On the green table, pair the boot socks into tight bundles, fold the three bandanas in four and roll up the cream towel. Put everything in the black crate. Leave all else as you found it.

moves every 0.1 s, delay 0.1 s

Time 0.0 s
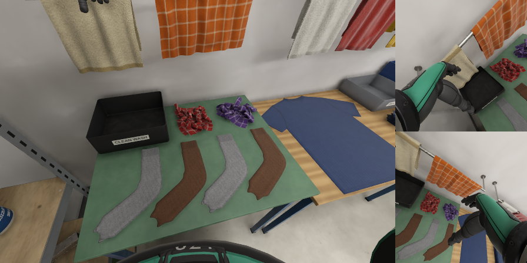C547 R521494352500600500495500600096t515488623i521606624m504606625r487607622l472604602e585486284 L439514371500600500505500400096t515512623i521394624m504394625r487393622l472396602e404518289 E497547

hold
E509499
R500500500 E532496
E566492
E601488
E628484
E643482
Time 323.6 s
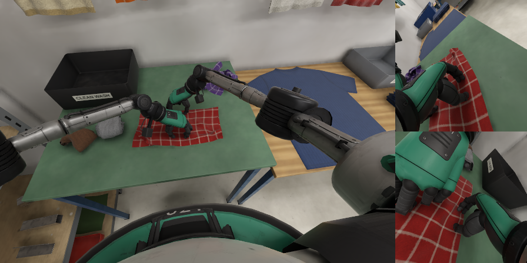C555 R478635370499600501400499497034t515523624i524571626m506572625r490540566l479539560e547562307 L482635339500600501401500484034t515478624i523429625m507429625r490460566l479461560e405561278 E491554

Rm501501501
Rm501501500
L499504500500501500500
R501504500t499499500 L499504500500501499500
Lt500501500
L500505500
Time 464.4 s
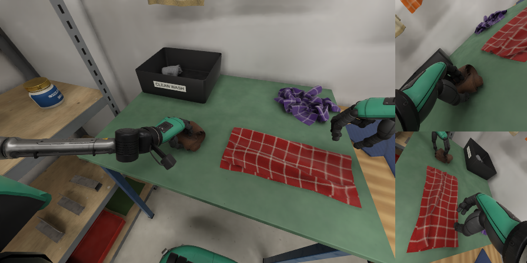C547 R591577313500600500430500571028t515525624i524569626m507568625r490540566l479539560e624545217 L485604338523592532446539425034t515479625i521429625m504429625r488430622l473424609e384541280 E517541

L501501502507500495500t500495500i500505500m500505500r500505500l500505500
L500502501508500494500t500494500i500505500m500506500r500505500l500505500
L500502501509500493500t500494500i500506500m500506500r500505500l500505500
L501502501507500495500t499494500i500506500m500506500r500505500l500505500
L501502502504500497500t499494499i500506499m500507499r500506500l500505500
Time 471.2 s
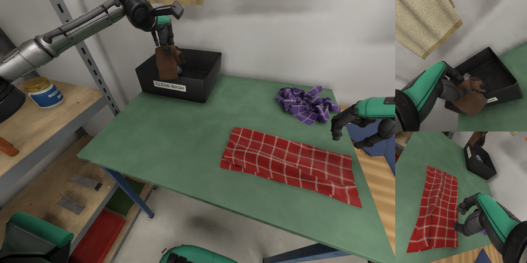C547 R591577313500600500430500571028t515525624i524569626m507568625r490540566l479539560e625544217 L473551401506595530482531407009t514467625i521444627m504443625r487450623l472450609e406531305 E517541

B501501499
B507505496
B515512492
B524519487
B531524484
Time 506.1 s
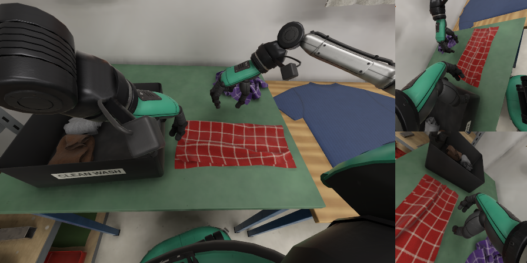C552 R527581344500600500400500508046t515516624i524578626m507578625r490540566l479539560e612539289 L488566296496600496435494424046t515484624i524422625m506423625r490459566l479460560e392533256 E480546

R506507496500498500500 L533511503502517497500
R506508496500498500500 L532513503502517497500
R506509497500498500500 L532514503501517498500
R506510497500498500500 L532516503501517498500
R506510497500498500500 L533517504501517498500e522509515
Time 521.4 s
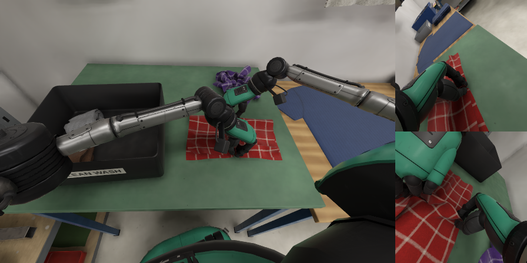C552 R533605351500600500400500498000t516531624i523547625m505547624r490543556l478542551e610547290 L535605314500600500400500496000t514465624i524450625m506449625r490457556l478458551e436554278 E480546

hold
R500502500 L499501501
R500498500 L499498500
R500492500 L500492500
R500487500 L500487500
R500485500 L500485500
R500486499 L500486500
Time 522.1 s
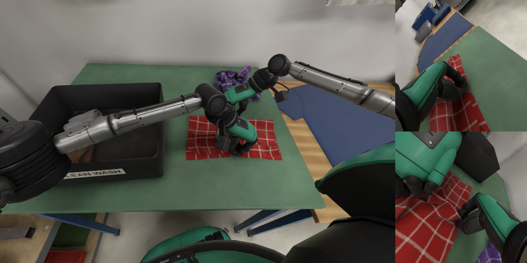C552 R533602350499600500400499498000t516532624i523547625m505547625r490543556l478542551e610546290 L535602314500600500400500496000t514464624i524450625m506448626r490457556l478458551e436553278 E480546

R500489500 L500489500
R500492501 L500492500
R500496500
hold
hold
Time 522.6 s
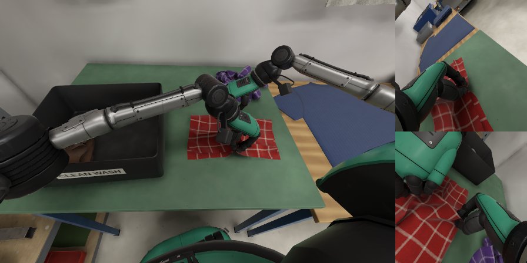C552 R533597350499600500400499498000t516532624i523547625m505547625r490543556l478542551e610544290 L535597314500600500400500496000t514464624i524450625m506448626r490457556l478458551e436551279 E480546

hold
R500495500 L500494499e499493502
R500489500 L500488499e498486504
R500481500 L500481500e497480505
R500476500 L500477500e498481504
R500471500 L499472500e498476504
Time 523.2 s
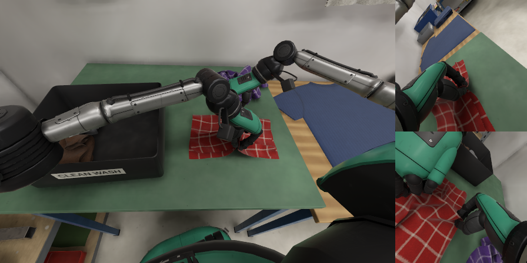C552 R533593350499600500400499498000t516532624i523547625m505547625r490543556l478542551e611543290 L535593314500600500400500496000t514464624i524450625m506448626r490457556l478458551e435546280 E480546

R499470500 L499470499e497474503
R498470500 L499470499500499500500e496476502
R497470500 L498470498e496476501
R495470499 L495470499500499500500e494474500
R492470499 L493470499500499500500e493477499
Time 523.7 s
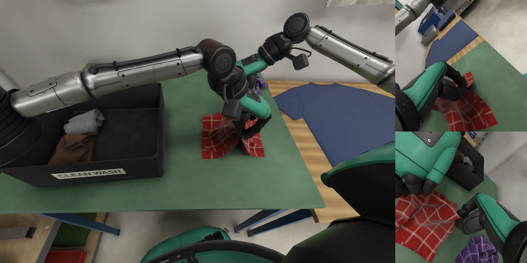C552 R533578350499600500400499498000t516532624i523547625m505547625r490543556l478542551e610541291 L535578314500600500400500495000t514464624i524450625m506448626r490457556l478458551e434534281 E480546

R488472498499499499500 L490472498500498500500e491484498
R486473498 L488474497e489487497
R486477498500498500500 L487476499
R487480498 L489480498500499500500
R489485499 L492484499
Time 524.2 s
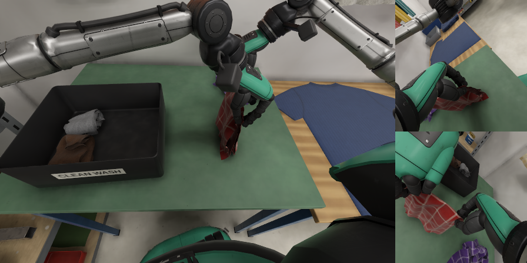C552 R527565349500600500400500496000t516532624i523547625m505547625r490543556l478542551e606541296 L530565313500600500400500493000t514464624i524450625m506448626r490457556l478458551e429525280 E480546

R492489499500499500500 L494490498
L497495499
hold
hold
hold
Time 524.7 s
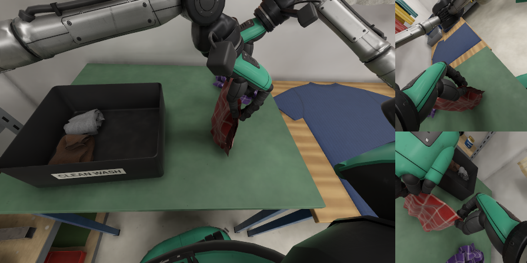C552 R524560349500600500400500495000t516532624i523547625m505547625r490543556l478542551e603542299 L527560313500600500400500492000t514464624i524450625m506448626r490457556l478458551e427523280 E480546

hold
hold
hold
hold
hold
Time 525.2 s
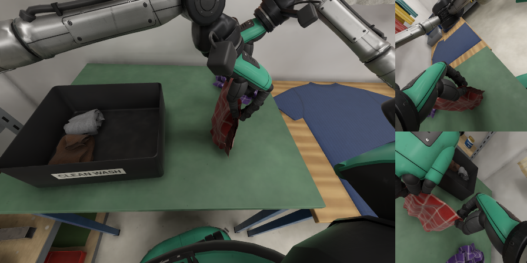C552 R524560349500600500400500495000t516532624i523547625m505547625r490543556l478542551e603542299 L527560313500600500400500492000t514464624i524450625m506448626r490457556l478458551e427523280 E480546

hold
hold
L499499500
hold
hold
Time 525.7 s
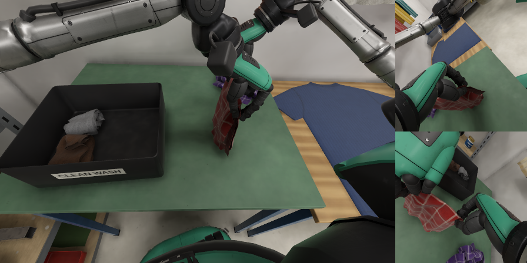C552 R524560349500600500400500495000t516532624i523547625m505547625r490543556l478542551e603542299 L527560313500600500400500492000t514464624i524450625m506448626r490457556l478458551e427523280 E480546

hold
hold
hold
hold
hold
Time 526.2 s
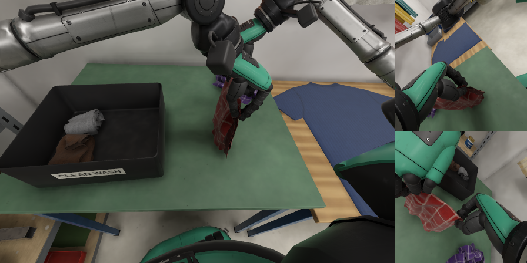C552 R524560349500600500400500495000t516532624i523547625m505547625r490543556l478542551e603542299 L527560313500600500400500492000t514464624i524450625m506448626r490457556l478458551e426523280 E480546

hold
hold
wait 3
E501500
E516502
E543506
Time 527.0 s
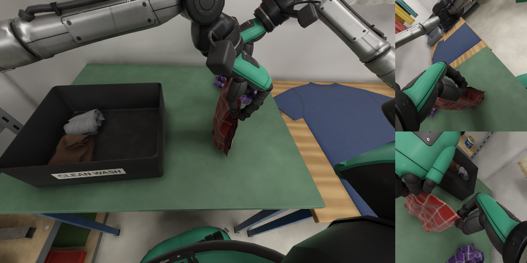C552 R524560349500600500400500495000t516532624i523547625m505547625r490543556l478542551e603542299 L527560313500600500400500492000t514464624i524450625m506448626r490457556l478458551e427523280 E480546

E572509
E586511
E578510
hold
hold
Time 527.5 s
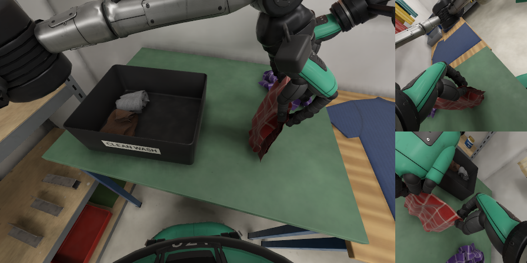C554 R559559337500600500403500525000t516532624i523547625m505547625r490543556l478542551e619541265 L551559301500600500403500523000t514464624i524450625m506448626r490457556l478458551e445523300 E498548

hold
hold
hold
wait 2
R495498502 L496498501500499500500
R489496504500499500500 L490496504500498500500
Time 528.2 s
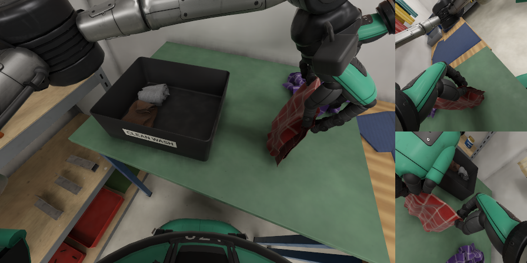C555 R568559332500600500406500534000t516532624i523547625m505547625r490543556l478542551e622540255 L557559297500600500405500531000t514464624i524450625m506448626r490457556l478458551e452522305 E503549

R482494507 L483495507500497500500
R477493509500498500500 L479494509500496500500
R473493511 L475494510500496500500
R472494511500498500500 L473495510500496500500
R471496511 L472496510499497501500e473498498
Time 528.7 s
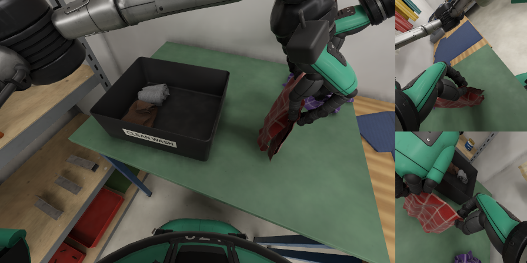C555 R559557335500600500405500532000t516532624i523547625m505547625r490543556l478542551e618542263 L549557300500600501403500526000t514464624i524450625m506448626r490457556l478458551e443522305 E503549

R471497511501498500500 L472497510499497501500
R471497511 L472497511500497501500
R470498510e485498519 L472499510
R470499510 L471499510500498500500
R470500510500500500500 L471500510
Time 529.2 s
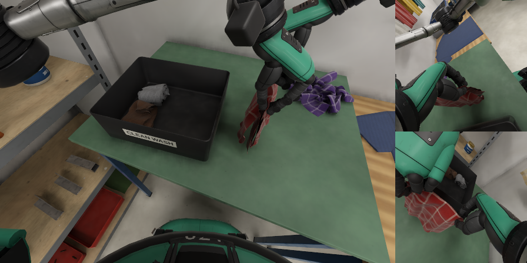C555 R544555341500600500404500529000t516532624i523547625m505547625r490543556l478542551e610543274 L534555306500600500402500521000t514464624i524450625m506448626r490457556l478458551e429522304 E503549

R470501509 L470501509
R470502509 L471503509
R471505508 L471505509e476504491
R471507508 L471507508e476504490
R471509508 L471509507e476505489
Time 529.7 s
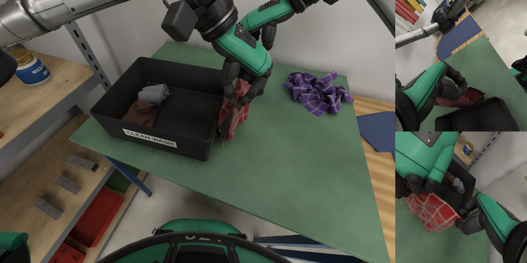C555 R529556346500600500404500529000t516532624i523547625m505547625r490543556l478542551e601543283 L520556310500600500402500520000t514464624i524450625m506448626r490457556l478458551e416525300 E503549

R472510507 L471511507
R473512507 L472512507
R473514507 L473513507
R474516507 L475515507
R476518507 L476518507
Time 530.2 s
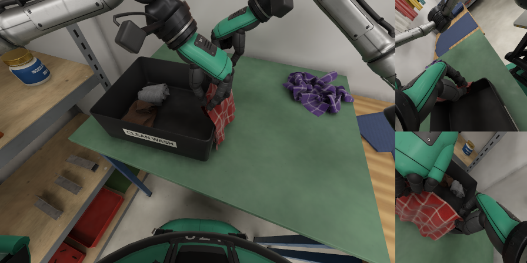C555 R515562349500600500404500529000t516532624i523547625m505547625r490543556l478542551e592545289 L505562314500600500402500520000t514464624i524450625m506448626r490457556l478458551e405529294 E503549

R478520506 L478520507
R479522506 L479522506
R480523506e487505504 L479523505
R480523506 L480523505
R480523505501500499500 L480523505
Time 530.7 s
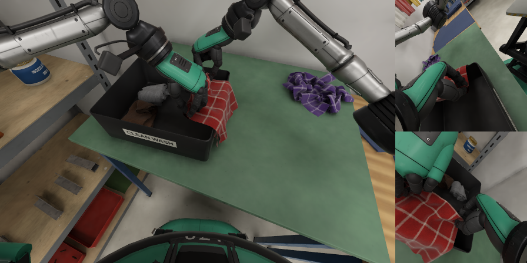C555 R504572353500600499404500529000t516532624i523547625m505547625r490543556l478542551e584548292 L494572317500600500402500520000t514464624i524450625m506448626r490457556l478458551e397534287 E503549

R481524505500500499500 L481524506500500499500
R481524505500500498500 L481525506e489506488
R482525505500500498500 L481525505499500498500e489506488
R481524505500500497500 L480524505499500497500e489507487
R480523506499500497500 L480523505499500496500e490508487
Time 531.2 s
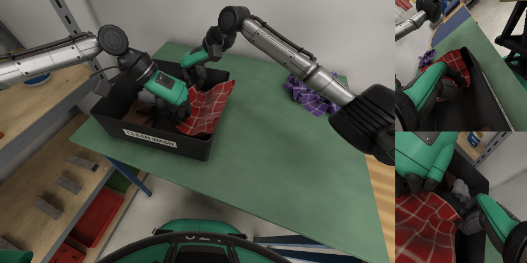C555 R494585355502600499404503529000t516532624i523547625m505547625r490543556l478542551e575551294 L484585320502600500402502520000t514464624i524450625m506448626r490457556l478458551e391538281 E503549

R478521506499500496500 L479521506500500496500
R478521506499500496500 L478521506499500496500
R479518506499500496500 L479519506499500496500
R482515506500500496500 L481515505499500495500
R486511504500500496500 L485511504500500496500
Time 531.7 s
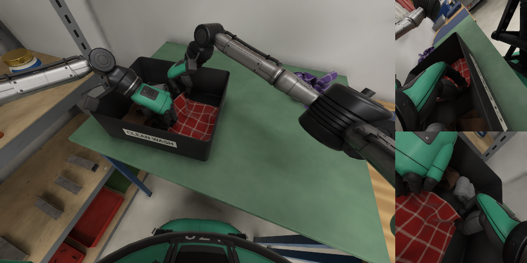C555 R484596358509600496405510529000t516532624i523547625m505547625r490543556l478542551e562552296 L474596323509600498402509520000t514464624i524450625m506448626r490457556l478458551e387542275 E503549

R490507502500500497500 L490508503500500497500
R495503501 L495504501
hold
hold
hold
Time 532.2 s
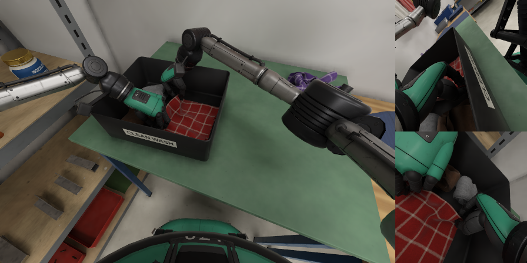C555 R479599359513599496405514529000t516532624i523547625m505547625r490543556l478542551e554551297 L469600324514599498403514520000t514464624i524450625m506448626r490457556l478458551e385543272 E503549

hold
hold
R499500501t500512497i499497499m501497498r500500501 L499499500499500500500t502488497i499503499m499506497l500500501
R498500501t500505499i500507501m501507500r500499502l501498502 L498499501499501500500t502497498i500494500m500497498r500501502
R496499501t499496500i501516501m501517500r500499505l500499504 L497499501t501507500i500486501m500487500r500502507l501501504
R496499501t499493500i501518500m500519500r500498505l500498505 L497499501t501511500i501483500m500485499r500502505l501502505
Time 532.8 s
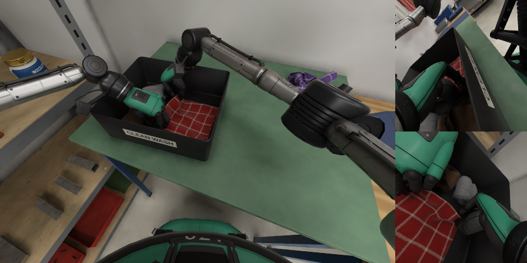C555 R479600360513599496405514529001t516533624i523549625m506549625r490543557l478541551e554551297 L469600325513599497403514520001t514463624i524449625m506447626r490458557l478458552e385543272 E503549

R497499501t499491501i500517499m500515501r500499504l500499504 L497499501t500512501i500486500m500487500
R498499501t500495501i500509500m500507501l500500502 L497499501i500493500m500494500r500500502
R497499501r500500502l501500502 L497499500t500502500l500500502
R497499501r500500502 L497499500r500500502
R497499501t500501500r500500502l500500502 L498499501m500501500r500500502l500500502
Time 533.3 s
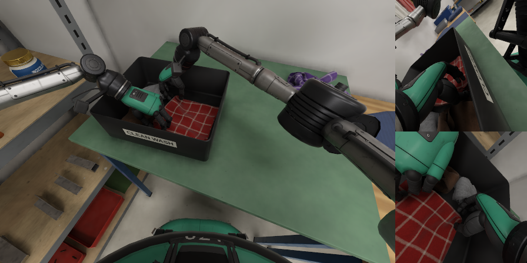C555 R477599360513599496405514529029t515525625i524568626m506568625r490541563l478540557e552550297 L467599325513599497403514520029t515475624i524431626m506431625r490459563l479460557e385543272 E503549

R497499500r500500502l500500502 L497499501r500500502
R497499500 L497499501r500500502
R497498501r500499501 L497499501l500501501
R495495502r500499501e494492502 L495496501
R493492502e492489503 L493492501
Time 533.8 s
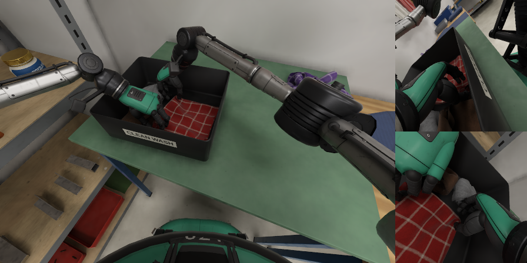C555 R476599361513599496405514529028t515526625i524568626m506569626r490541565l478539560e550550297 L466599326513599497403514520028t515475624i524431626m506432625r490460566l478460559e385543272 E503549

R491491501e491489503 L492490502l501500500
R491491501e491489502 L492490502
R492490502e490489502 L491490502
R493490502e491489502 L492491502
R496494501 L495495501
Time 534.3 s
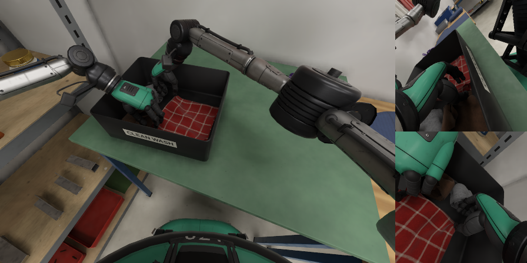C555 R472595362513599496405514529028t515526625i524568626m506569626r490540566l478539560e546544298 L462595327513599497403514520028t515475624i524431626m506432625r490460566l479461559e383541270 E503549

hold
L500499500
hold
hold
R500493500 L500493500
R500486500500500501500e504489503 L501486500500500501500
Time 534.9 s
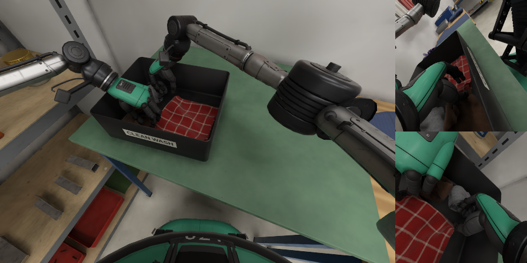C555 R471594362513599496405514529028t515526625i524568626m506569626r490540566l478539560e544543298 L461593327513599497403514520028t515475624i524431626m506432625r490460566l479461559e383541270 E503549

R500476500500500502500e508481504 L501477500501499502500
R501471500501501503500e513478505 L501472499501499503500
R504466499501501505500e518480504 L503467498501500504500
R506465497501500506500e521483503 L506465498501500505500
R509467497501500506500 L509467498502500506500
